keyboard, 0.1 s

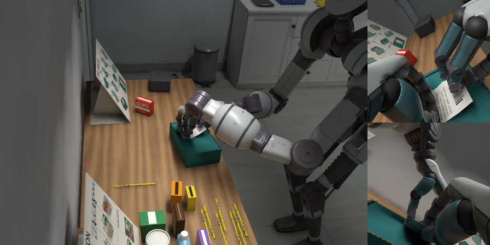R 153 1036 1516, -69 69 -20, -66 -72 -19, 0, tips 22 51 154, 30 69 154, 5 68 155. L 80 1051 1484, -2 100 3, 42 3 -91, 19, tips 21 -39 153, 30 -79 155, 6 -78 154. Base. Camera 1147, 4 56 83, 100 -7 0

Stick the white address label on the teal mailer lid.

R> thumb 0 -1 0 index 0 1 0 L> z4
